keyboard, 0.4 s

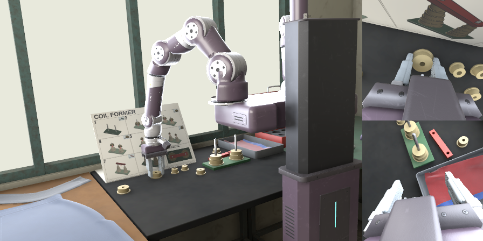R 355 312 1440, -64 73 -22, -30 2 95, 93. L -132 442 1254, 0 100 1, 87 0 48, 41. Base. Camera 460, -1 18 98, 100 7 0

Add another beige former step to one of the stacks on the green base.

L> r28 x10
